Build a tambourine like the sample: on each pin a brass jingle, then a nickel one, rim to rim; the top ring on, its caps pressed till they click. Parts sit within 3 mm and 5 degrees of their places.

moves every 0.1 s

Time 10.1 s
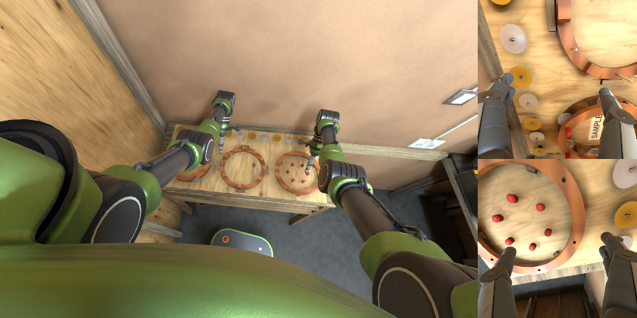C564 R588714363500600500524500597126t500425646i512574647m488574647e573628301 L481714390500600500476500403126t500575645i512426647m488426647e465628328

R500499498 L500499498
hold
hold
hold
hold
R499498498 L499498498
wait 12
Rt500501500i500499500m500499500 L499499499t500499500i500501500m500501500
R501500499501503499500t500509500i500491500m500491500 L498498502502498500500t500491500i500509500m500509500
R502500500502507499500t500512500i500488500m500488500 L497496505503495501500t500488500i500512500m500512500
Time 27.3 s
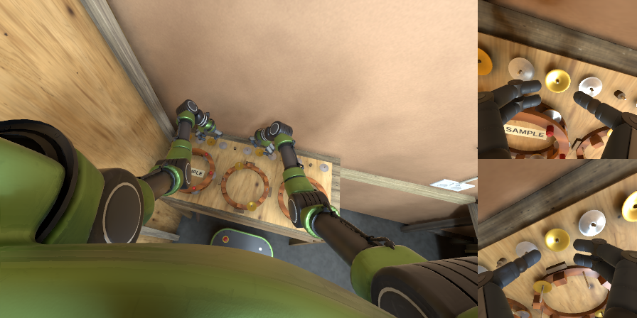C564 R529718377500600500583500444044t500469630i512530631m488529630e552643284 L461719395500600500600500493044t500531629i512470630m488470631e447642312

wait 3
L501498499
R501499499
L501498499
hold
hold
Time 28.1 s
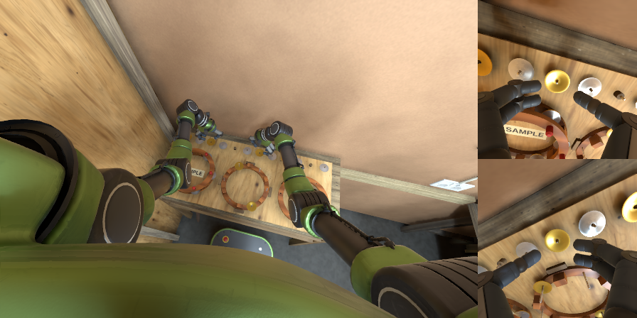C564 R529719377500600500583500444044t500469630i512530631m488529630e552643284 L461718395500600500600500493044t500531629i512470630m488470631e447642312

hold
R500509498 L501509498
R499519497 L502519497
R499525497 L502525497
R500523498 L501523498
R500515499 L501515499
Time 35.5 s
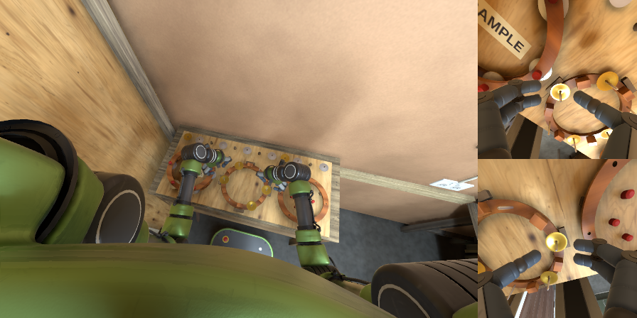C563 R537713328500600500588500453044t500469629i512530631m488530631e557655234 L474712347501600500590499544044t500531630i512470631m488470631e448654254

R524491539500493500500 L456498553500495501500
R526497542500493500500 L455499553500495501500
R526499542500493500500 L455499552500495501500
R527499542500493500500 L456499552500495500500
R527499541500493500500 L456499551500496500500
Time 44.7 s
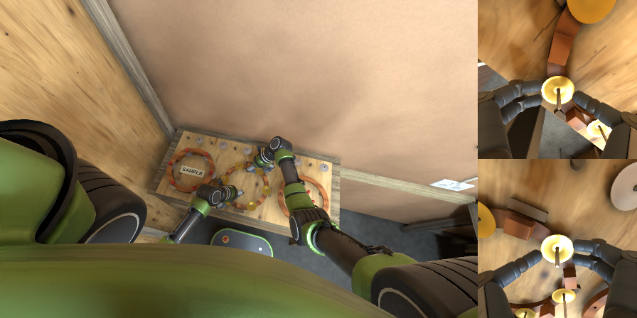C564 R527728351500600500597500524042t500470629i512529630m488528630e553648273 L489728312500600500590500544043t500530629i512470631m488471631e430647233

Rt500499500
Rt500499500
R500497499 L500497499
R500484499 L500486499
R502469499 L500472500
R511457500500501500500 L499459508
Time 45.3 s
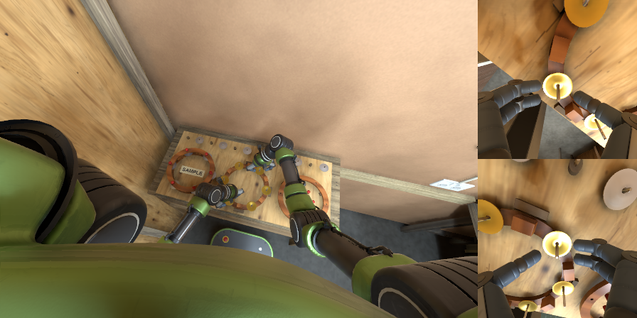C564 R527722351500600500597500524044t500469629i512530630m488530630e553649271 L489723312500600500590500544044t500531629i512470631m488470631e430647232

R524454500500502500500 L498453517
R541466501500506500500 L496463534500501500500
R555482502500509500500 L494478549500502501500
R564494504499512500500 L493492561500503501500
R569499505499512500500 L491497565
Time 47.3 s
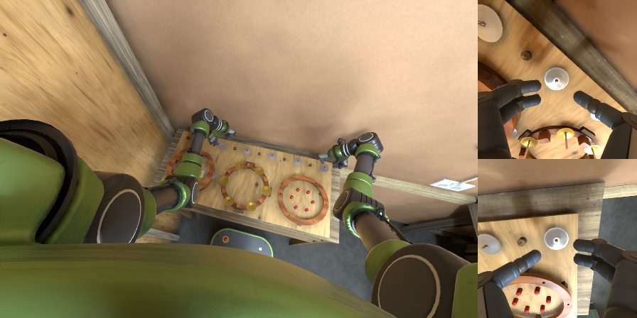C564 R614718356500600499597500476044t500469629i512530630m488530630e585638282 L478718390500600500593500536044t500531629i512470631m488470631e452648299

hold
hold
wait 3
R498499499
hold
hold
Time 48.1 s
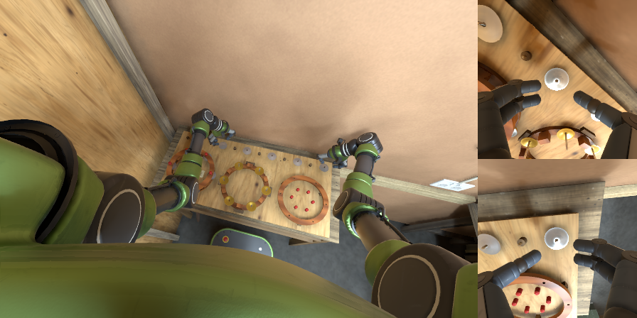C564 R613718356500600499597500476044t500469629i512530630m488530630e585638282 L478718390500600500593500536044t500531629i512470631m488470631e453648299

R499499500
hold
hold
hold
R499513498 L500513499
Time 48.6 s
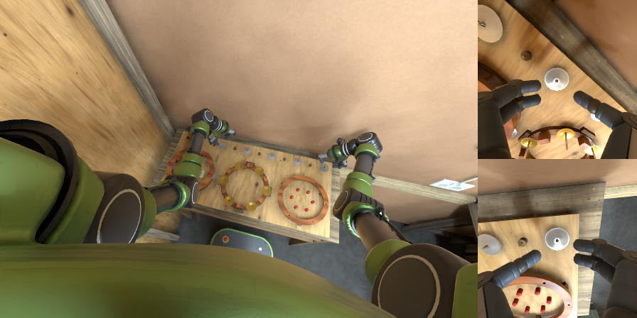C564 R613718356500600499597500476044t500469629i512530630m488530630e585638282 L478719390500600500593500536044t500531629i512470631m488470631e453648299

R498525497 L500526498
R498533497 L500533498
R498529498 L500530498
R499519499 L499519499
L499509499
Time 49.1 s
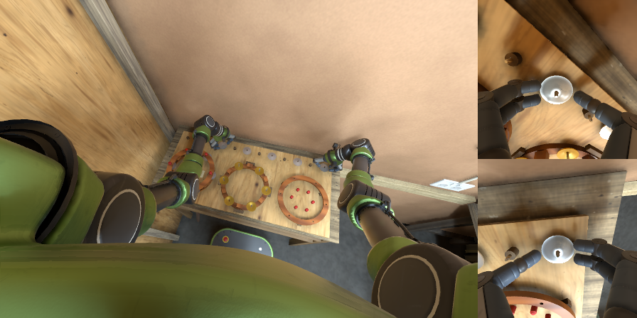C564 R613730356500600499597500476044t500469629i512530630m488530630e588634286 L478730390500600500593500536044t500531629i512470631m488470631e453647301

hold
Rt500504500i500496500m500496500 Lt500496500i500505499m500505499
Rt500512500i500489500m500488500 Lt500488500i500513499m500513499
Rt500512500i500489500m500488500 Lt500488500i500512500
Rt500506500 Lt500494500i500505500m500512500
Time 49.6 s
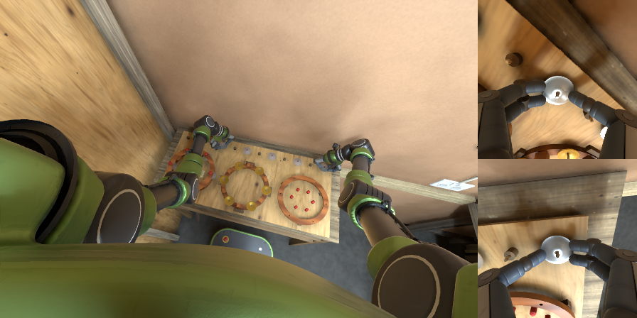C564 R613730356500600500597500476031t500476630i512524631m488523631e588634287 L478730390500600500593500536030t500524630i512476631m488477631e453647302

Rt500500498i500501499m500501499 Lt500500499i500501499m500500499
Rt500502497i500499498m500500498 Lt500497497i500502498m500501498
R499498499 L501499499
R499484499i500499499 L500487499
R498468499 L500472498
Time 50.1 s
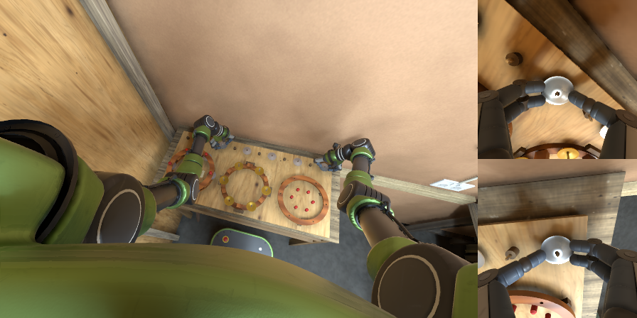C564 R613728356500600499597500476032t500476629i512525630m488524630e588635286 L477728390500600500593500536031t500524629i512475631m488476631e453647301

R491452498 L500455494
R480446497 L501447486
R463458496500495500500 L503457469500499500500
R448475495500491500500 L506473453
R437490495500488500500 L507489440499498500500
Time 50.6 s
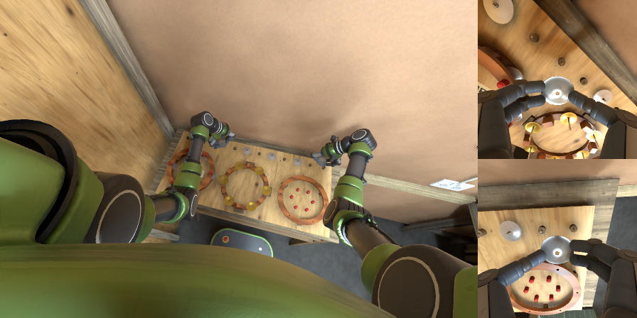C564 R601712355500600500598500481032t500476629i512525630m488524630e578643277 L479712380500600501593500536031t500524629i512475631m488477631e452651290

R431497495500488500500 L509496434499498500500
R428499495500488500500 L508499433499497500500
R427500494500488501500 L508499433
R428500494500488501500 L508500433500498500500
R428500494500488501500 L509500433500498500500
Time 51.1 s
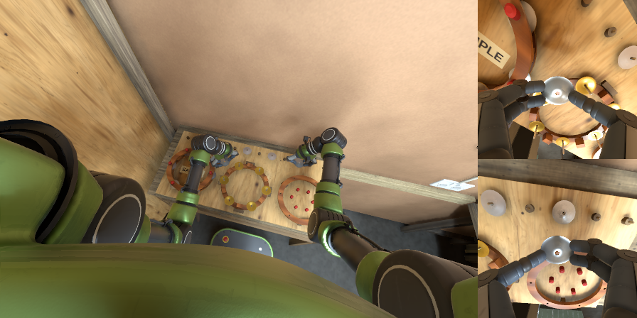C564 R571711354500600500600500499032t500476629i512525630m488524630e567648271 L483711353500600500592500539031t500524629i512475631m488477631e449655264

R428499495500488500500 L509500433500498500500
R428499495500488500500 L509499433500498500500
R428499495500488501500 L508500433500498500500
R428500494500488501500 L508500434500498499500
R432501495500489501500 L508502436499498499500
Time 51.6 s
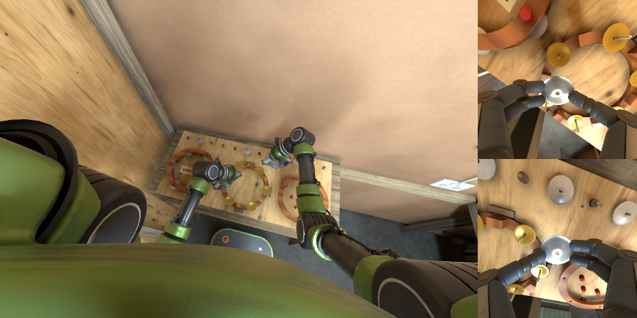C564 R545711352501600500599499514032t500476629i512525630m488524630e558650269 L486711329499600501591500542031t500524629i512476631m488477631e440651240

R439504495500490501500 L507505441499498499500
R456511496500493501500 L505512456
R472518497 L503518473
R487516498 L502516487
hold
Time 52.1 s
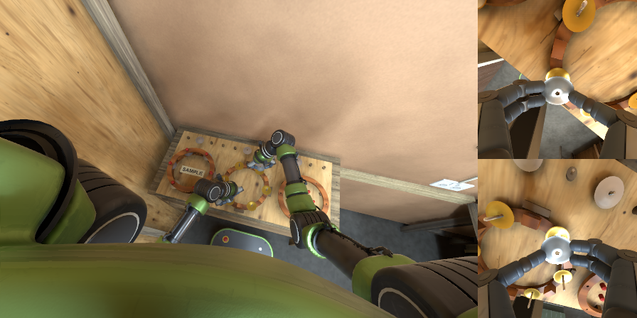C564 R527717351500600499597500524032t500476629i512525630m488524630e553649271 L489717312500600500590500544031t500524629i512476631m488477631e430646231

hold
hold
hold
hold
hold
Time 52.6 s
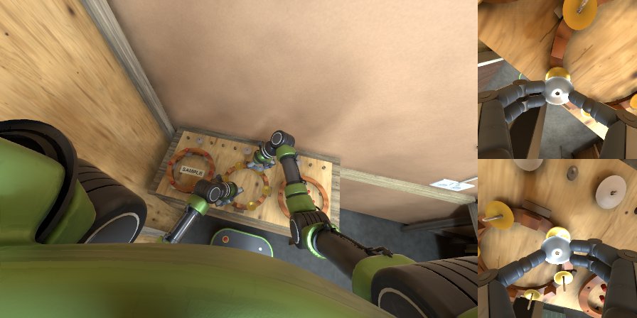C564 R527717351500600500597500524032t500476629i512525630m488524630e553649271 L489717312500600500590500543031t500524629i512476631m488477631e429646231

hold
R501500500
hold
Lt500498499m500503498
hold
hold
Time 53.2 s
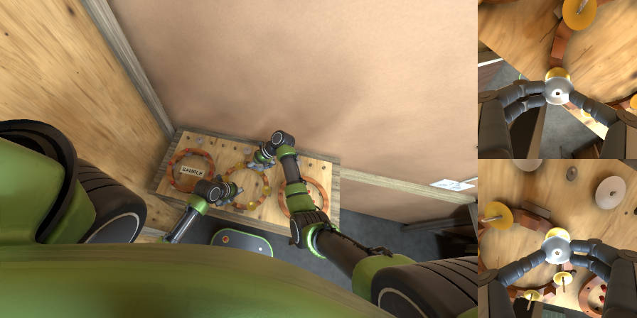C564 R527717351500600500597500524032t500476629i512525630m488524630e553649271 L489717312500600500590500543031t500524629i512476630m488477630e429646231

R500501498 L501501499
R501503498 L501503500
R501506498 L501506500
R501508498 L501508500
R500510499 L500510499
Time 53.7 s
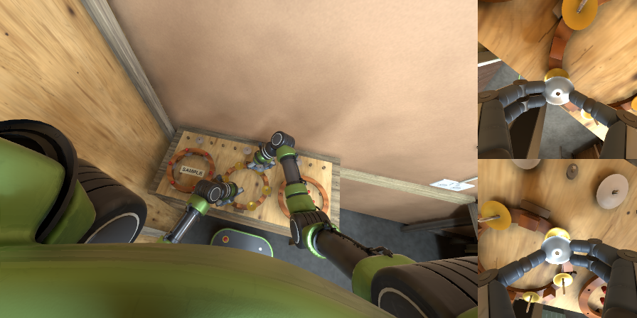C564 R527719351500600500597500524032t500476629i512525630m488524630e553649271 L489719312500600500590500543031t500524629i512476630m488477630e429646232

R500509499 L500509499
R500506499 L500507498
R500503499 L500503499
hold
Rt500501500i500498499m500498499
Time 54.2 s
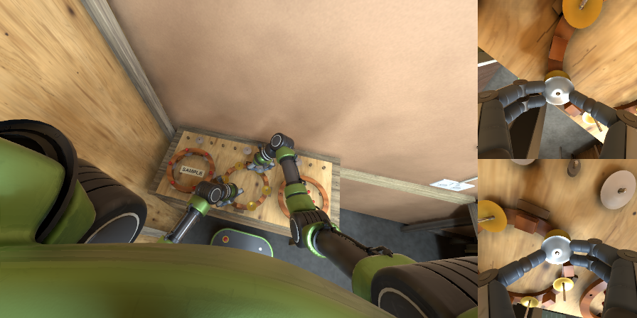C564 R527722351500600499597500524032t500476629i512525630m488524630e553649271 L489721312500600500590500543031t500524629i512476630m488477630e430646232

hold
hold
R500509499 L500509499
R500518499i500499500m500499500 L500518499t500498500i500502500m500502499
R500518499t500501500 L500518499t500499500i500501500m500501500
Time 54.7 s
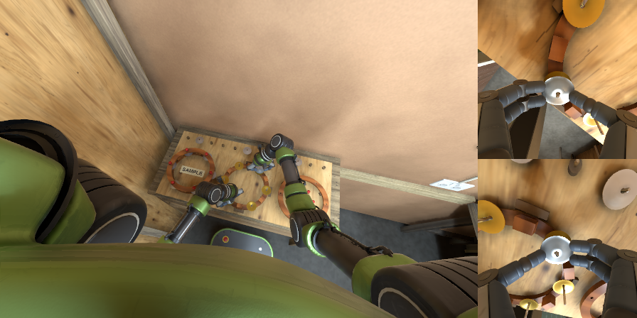C564 R527724351500600499597500524032t500476629i512524630m488524630e553649272 L489724312500600500590500543031t500524629i512476630m488477630e430647232

R500510499t500499500i500501500m500501500 Lt500501500i500499500m500499500
Rt500497500i500502500m500503500 Lt500502500i500497500m500497500
Rt500496500i500504500m500504500 Lt500504500i500496500m500496500
Rt500495500i500505500m500505500 Lt500505500i500495500m500495500
Ri500503500 Lm500495500
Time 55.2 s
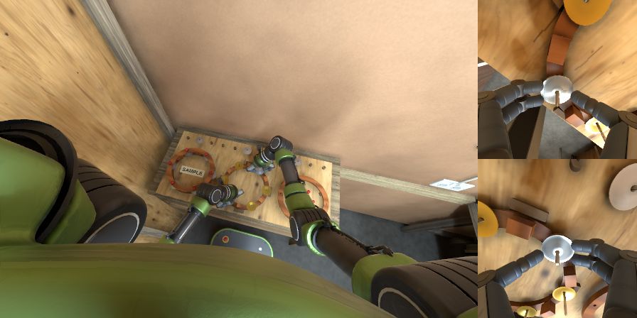C564 R527727351500600500597500524039t500472629i512528630m488527630e553648272 L489727312500600500590500543038t500528629i512472630m488473630e430647233

Lt500503500
R501498499t500499500 L500497499
R500487499t500499500i500501500 L500484499
R502474500i500501500 L501470501
R508461502i500501500 L504459510500501500500
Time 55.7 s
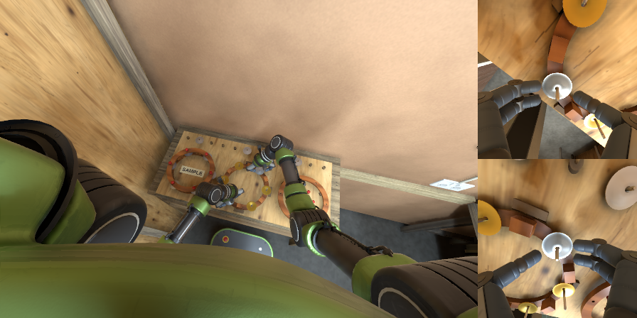C564 R527723351500600500597500524043t500469629i512529630m488529630e553649271 L489723312500600500590500543044t500531629i512470630m488470631e430647232

R517457503i500501501 L508458522500503500500
R525466505500506500500 L513470537500508500500
R531481507500513500500 L517484549500513501500
R540493510500518500500 L520494559500517501500
R549498513500520500500 L522498565500518500500
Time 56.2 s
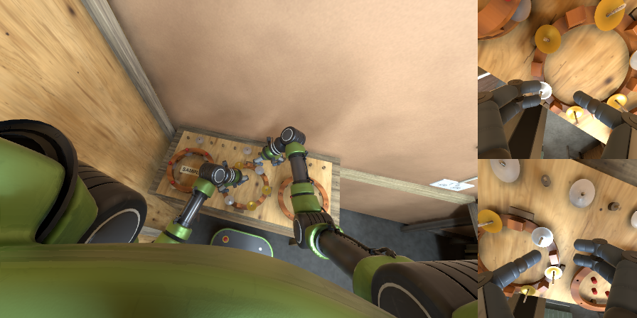C564 R537712354500600500599500513044t500469629i512530631m488529630e556649270 L494712327500600500595500532044t500531629i512470630m488470631e439652244

R555499514500521499500 L522498567500518500500
R558499515500521499500 L522498568500517500500
R558499514500522499500 L522498567500517500500
R558499514500521500500 L522499568501517500500
R555499514500521500500 L523499568501517499500
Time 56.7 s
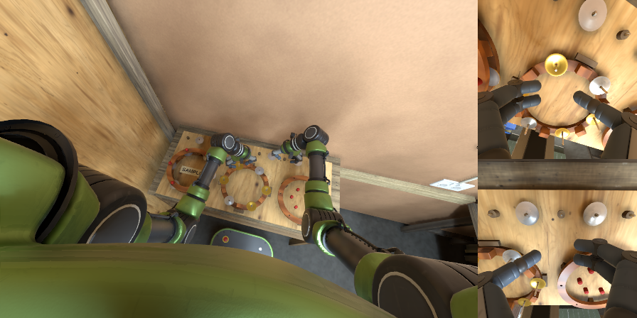C564 R558712359500600499599500485044t500469629i512530631m488529630e563648272 L502712352500600499600500510044t500531629i512470630m488470631e453654274

R552500513500521499500 L522499567501517499500
R544505511500518499500 L520502561500516500500
R536510508500513499500 L517506552500514500500
R524516505501508500500 L512514536500510500500
R514519502 L507520521
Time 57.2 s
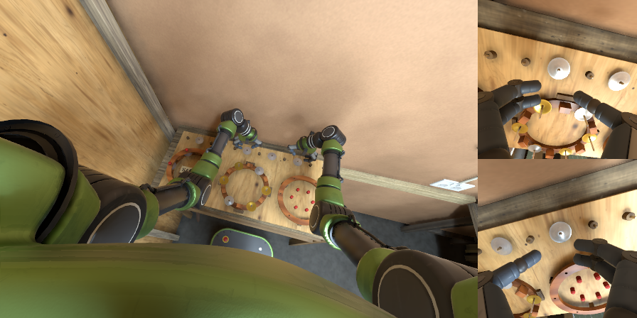C564 R578715364500600499592500460044t500469629i512530631m488529630e568646276 L511714379500600499599500486044t500531629i512470630m488470631e463646301

R506515500 L502517508
R501508499500500499500
hold
hold
L500500499
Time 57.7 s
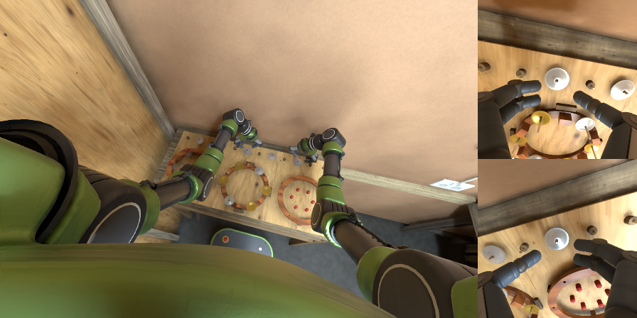C564 R580719365500600500591500459044t500469629i512530631m488529630e569645277 L512718382500600500599500484044t500531629i512470630m488470631e464644305

hold
hold
hold
hold
R499498498
hold
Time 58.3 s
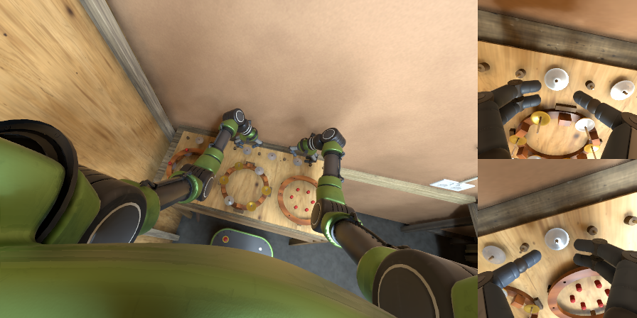C564 R579718365500600500591500459044t500469629i512530631m488529630e569645277 L512718382500600500599500484044t500531629i512470630m488470631e464644305

hold
R499499499
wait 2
R498513498 L499513499
R497526498 L499526498
R497533498 L498533498
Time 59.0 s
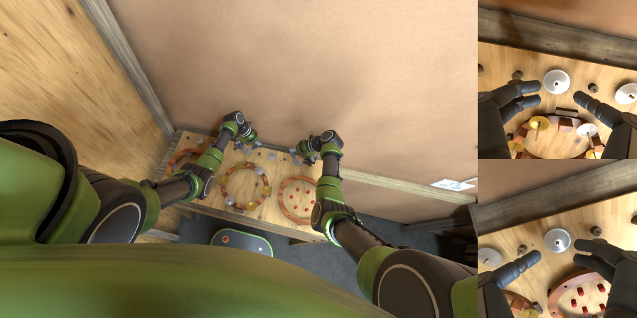C564 R579723365500600499591500459044t500469629i512530631m488529630e569645278 L512724382500600499599500484044t500531629i512470630m488470631e465644307

R499529499 L499529499
R500519499 L499519499
hold
hold
Rt500504500i500496500m500496500 Lt500496500i500504500m500504500
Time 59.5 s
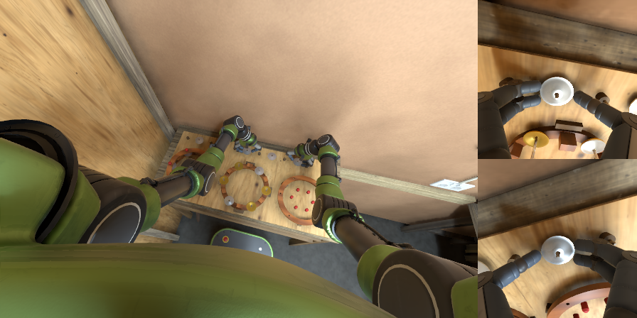C564 R579730364500600499591500459044t500469629i512530631m488529630e570644280 L511730381500600500599500484044t500531629i512470630m488470631e466642309

Rt500512500i500488500m500489500 Lt500488500i500512500m500512500
R499499499i500488500m500489500 Lt500488500m500512500
Rt500512500i500488500m500495501 Lt500497500i500502500m500512500
Rt500501499i500499499m500499499 Lt500500499m500500499
Rt500503497i500497497m500497497 Lt500497497i500501498m500501498
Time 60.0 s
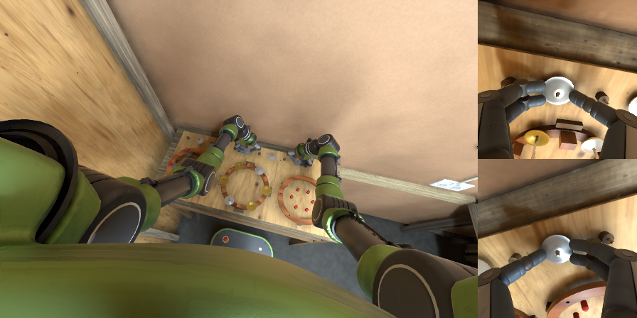C564 R579729365500600500591500459031t500476630i512524632m488524632e570644280 L511730382500600500599500484031t500524630i512476631m488477631e466642309

R499499499 L500500499
R499485499 L500492499t500497498
R498469498m500497499 L500482499t500498499
R493452494 L499469499t500499500i500501500m500501500
R485447485 L499461497
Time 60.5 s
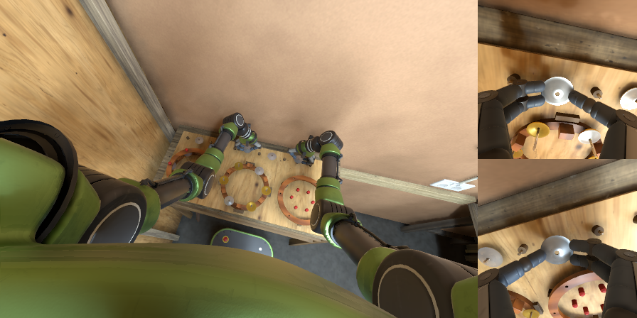C564 R578722364500600500591500459032t500476629i512524631m488524630e568645276 L511725381500600500599500484031t500524629i512475630m488476630e465643307

R473458473500504500500 L496459492500501500500
R461475462500507500500 L494463488500503500500i500501499
R452490454500510500500 L493474484500507500500t500499499
R448497450500510500500 L492484483500511500500m500501499
R447499449500509500500 L491492481500514500500
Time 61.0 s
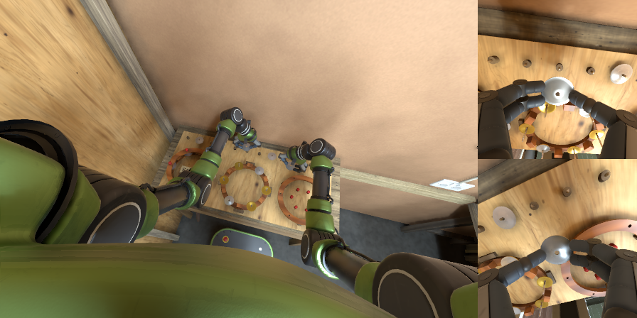C564 R561711348501600500586499450032t500476629i512524631m488524630e560653257 L509712377500600500597500476031t500524629i512476630m488476630e463647301

R447500449500509501500 L489496478500516500500
R447500449500509501500 L488498476500516500500i500501500
R448500449500509501500 L488499474500517500500
R448499449500509500500 L488500473500516500500
R448499449500509500500 L488500474500516500500
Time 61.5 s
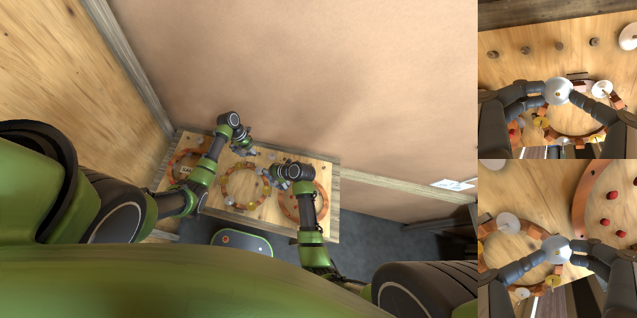C564 R539711327501600500579499439032t500476629i512524631m488524630e557655232 L505711367500600501589500454031t500524629i512476630m488476630e460649294

R447499450500509501500 L489500478499516500500
R448500450500509501500 L491501481499516500500
R451501453500509501500 L492505483500513500500
R455504457500509501500 L492510482500510501500
R466511467 L494514485
